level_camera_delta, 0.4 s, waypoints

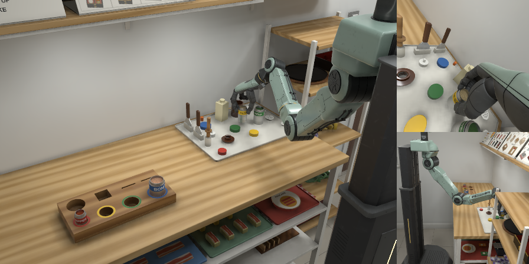R 218 844 1644, 0 100 0, -86 0 52, 34, tips 19 27 148, 31 80 150, 8 81 149, -13 48 74. Base. Camera 928, 1 51 86, 100 -2 0

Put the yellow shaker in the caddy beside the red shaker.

R476479416500493501485t502519496i498489497m500492498r500501495 B500500500
